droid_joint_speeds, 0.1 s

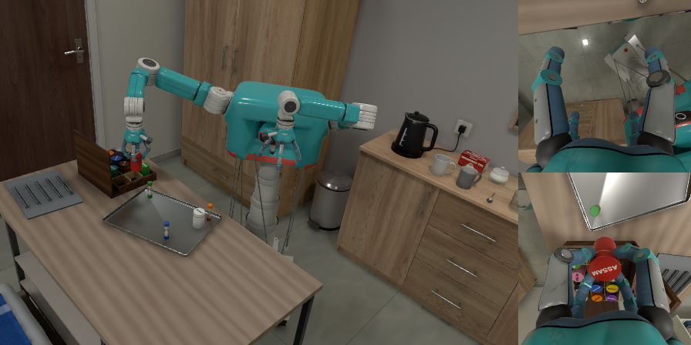R joints 89 109 -91 108 -74 81 -85, 354 -530 180, 0 0 -100, 17 -99 0, 38, tips 0 -26 123, 26 0 123, 0 25 123, -25 0 123. L joints 113 35 -73 86 -66 97 -13, 418 31 308, 0 0 -100, 0 -100 0, 126, tips 0 73 123, 73 0 123, 0 -73 123, -73 0 123. Torso joints 423. Base. Camera 1819 7 1071, -86 -3 -51, -10 99 12

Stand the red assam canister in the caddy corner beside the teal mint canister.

[-0.24, 0.16, -0.09, -0.45, 0.05, -0.14, -0.68, 0.82, 0.000, 0.000, 0.000, 0.000, 0.000, 0.000, 0.000, 0.000, 0.000, 0.000, 0.000, 0.000, 0.00, 0.00, 0.00, 0.00, 0.00, 0.00, 0.00, 0.00, 0.000, 0.000, 0.000, 0.000, 0.000, 0.000, 0.000, 0.000, 0.000, 0.000, 0.000, 0.000, 0.000, 0.000, 0.000, 0.00]
